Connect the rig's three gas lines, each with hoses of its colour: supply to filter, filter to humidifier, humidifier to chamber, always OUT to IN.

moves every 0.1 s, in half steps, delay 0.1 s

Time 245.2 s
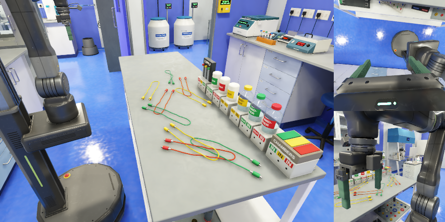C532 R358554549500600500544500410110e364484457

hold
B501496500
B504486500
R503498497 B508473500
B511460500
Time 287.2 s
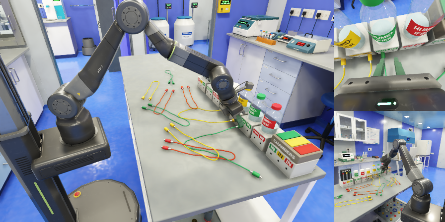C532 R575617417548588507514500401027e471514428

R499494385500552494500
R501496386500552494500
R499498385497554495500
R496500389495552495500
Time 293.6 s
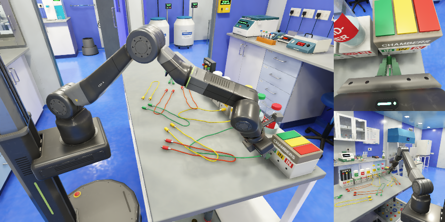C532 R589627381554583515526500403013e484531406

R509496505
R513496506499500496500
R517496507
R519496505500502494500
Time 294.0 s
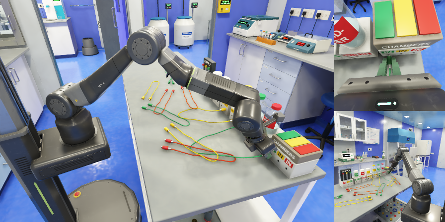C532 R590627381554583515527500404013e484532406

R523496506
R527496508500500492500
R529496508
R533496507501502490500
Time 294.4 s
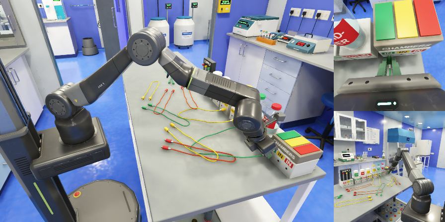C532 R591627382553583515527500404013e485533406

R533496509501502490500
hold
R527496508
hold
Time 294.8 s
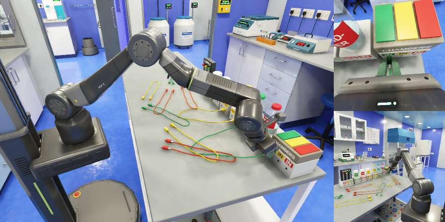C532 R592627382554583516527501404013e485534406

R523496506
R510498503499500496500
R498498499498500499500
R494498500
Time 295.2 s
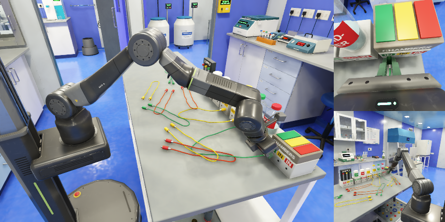C532 R592627382554583516527500404013e485533406

R496498501
R496498501499500502500
hold
hold
R496498501500500500513
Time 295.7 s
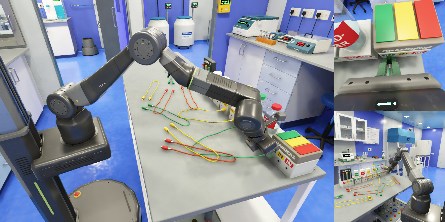C532 R592627382554583515527500404013e485533406

hold
hold
hold
R496498499
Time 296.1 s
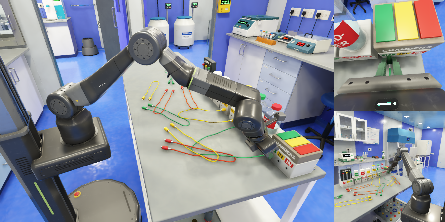C532 R592627382554583515527500404026e485533406

hold
R496494501
R488476499
R477456500500498500500
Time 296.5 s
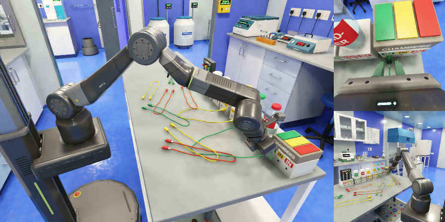C532 R591626382554583515527500404026e484532406

R455446512499484502500
R431450533499466502500
R410466556498448501500
R397484573497434503500
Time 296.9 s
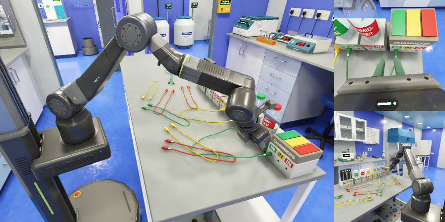C532 R580616386550583524543500410026e477523406

R392494580499426504500
R391498579499424504500
R389498579497424503500
R387498578497424503500
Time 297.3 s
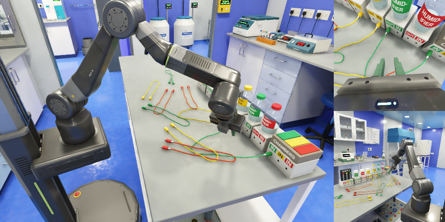C532 R557615403529585544584499445026e469513409

R387500576497424503500
R388500575498424501500
R386500574496424501500
R388500573496424501500
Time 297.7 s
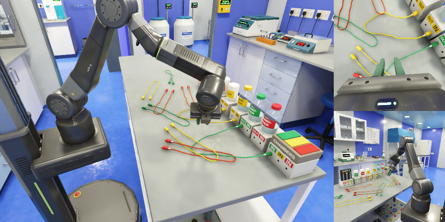C532 R533615419502586550600499498026e463507415

R394502568496426501500
R402506560496434501500
R420514548498448499500
R443518534500462500500
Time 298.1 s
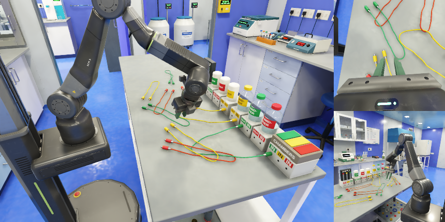C532 R511616433478588542588500548026e457502424

R468520518500478500500
R485518508500490500500
R495512503
R498504501
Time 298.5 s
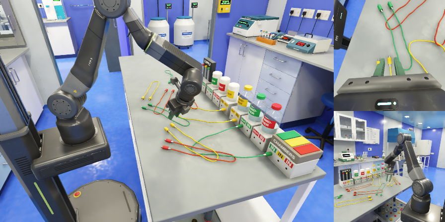C532 R505621437472588538580500560026e457502428

hold
hold
R499514498498498499500
R499528496
R499536498500498500500
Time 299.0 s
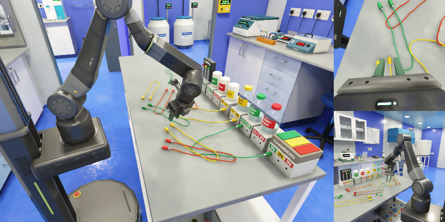C532 R506623436472588537579500561026e459503428

R499538498500498500500
R499532498
R498522499
R498512501
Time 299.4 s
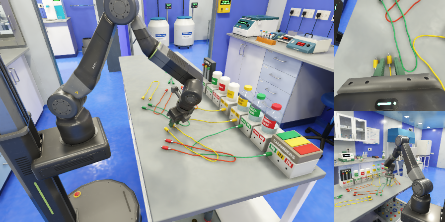C532 R506631436471588537579500562026e464507428

R498506501
hold
R498500499
R498500499500500500474
hold
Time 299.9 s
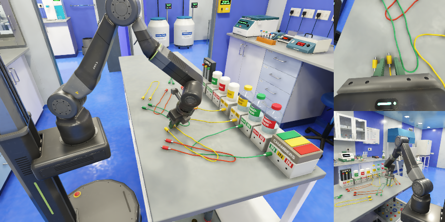C532 R506632436471588537579500562026e465508428

hold
R498498501
hold
hold
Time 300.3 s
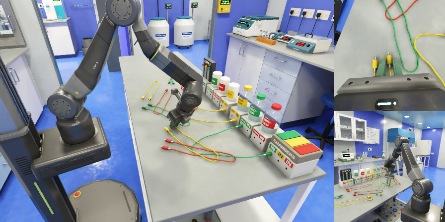C532 R506632436471588537579500562013e465508428

hold
hold
R498476501
R499452502
R504430501500506500500
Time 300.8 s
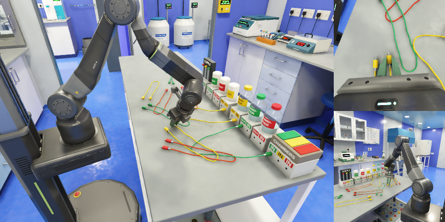C532 R506629436471588537579500562013e464507428

R513422504500516500500
R537434510500540500500
R558456514500560500500
R569480513500568500500
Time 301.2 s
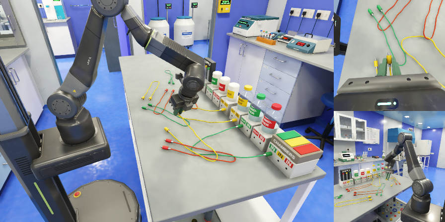C532 R512615437480588542590500543013e456501428

R571492512501570498500
R570496511501570498500
R568496511500572500500
R568496511500572500500
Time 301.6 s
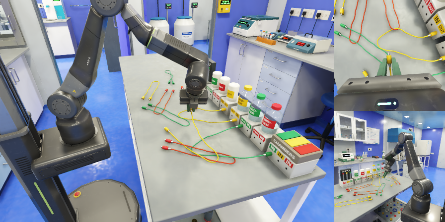C532 R528613440504588547600500492013e455501427

R568498511501570498500
R568498509499570498500
R567496506498570499500
R567496506500570500500
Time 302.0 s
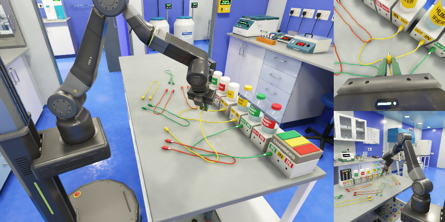C532 R544613442527588538581500442013e456501430

R567500506501570498500
R565510506499568498500
R560520507498560499500
R550534506500542500500
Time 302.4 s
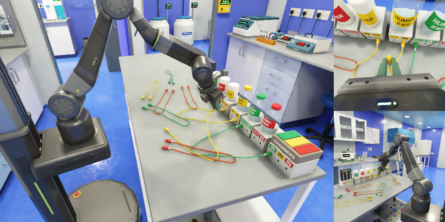C532 R558614443542588520542500409013e459504436

R534540505501524498500
R518534503501512498500
R508520502
R502510501
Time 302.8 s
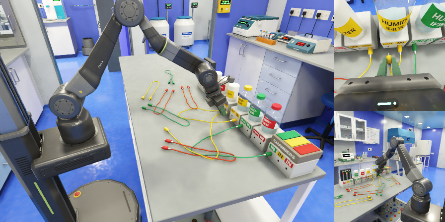C532 R566622444545588513526501404013e467510440

hold
hold
hold
R508502502
R517508505498500501500
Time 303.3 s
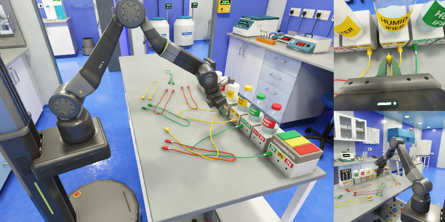C532 R566623444545588513526500404013e468511440

R517512507
R515510506
R512508503
R508510502
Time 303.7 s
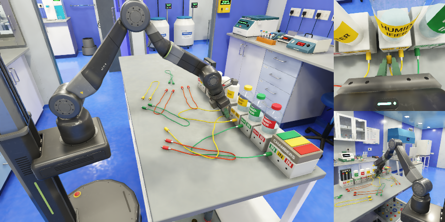C532 R570625445545589512526500404013e471515441

R506508502
R506504502
R506500502501500498500
R509498505
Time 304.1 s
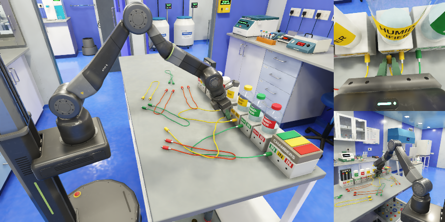C532 R572627445545589512526500404013e473517442

R513496506501500496500
R519496505
R521498506502500494500
R525498507
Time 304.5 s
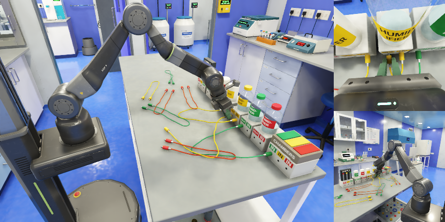C532 R572627446544589512527500404013e474517442

R525500507502500492500
R531500509
R535498510
R537498510501500490500
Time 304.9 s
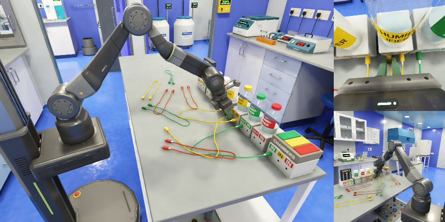C532 R573627446545589513527500404013e474518442

hold
hold
R512500503502500494500
R496500499501500498500
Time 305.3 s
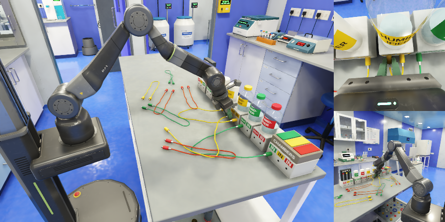C532 R574627446545589512527500404013e475519442

R494500498
R494500498
hold
hold
